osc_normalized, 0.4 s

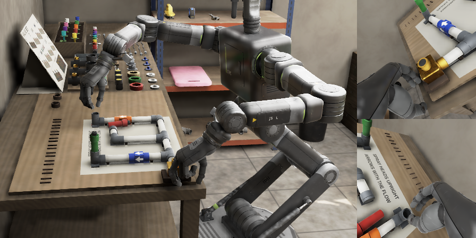R 645 -7 950, 1 5 -100, 94 35 3, 13, tips 15 33 124, 24 61 125, 6 61 125, -10 40 66, -21 39 59. L 490 503 888, 0 0 -100, -98 22 0, 42, tips 15 -18 124, 24 -75 125, 6 -75 125, -10 -40 66, -21 -39 59. Base. Camera 969 1604 1571, -35 -86 -38, -93 36 2

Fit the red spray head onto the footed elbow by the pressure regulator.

[-0.067, 0.057, -0.005, -0.011, 0.002, 0.334, 1.00, 0.006, 0.070, -0.028, -0.003, -0.029, -0.009, 0.000, -0.026, -0.016, 0.001, 0.004, -0.009, -0.002, 0.003, -0.008, 0.000, 0.000, 0.000, 0.000, 0.000, 0.000, 0.13, 0.000, 0.000, 0.000, 0.000, 0.000, 0.000, 0.000, 0.000, 0.000, 0.000, 0.000, 0.000, 0.000, 0.000, 0.000, 0.000, 0.000, 0.000]
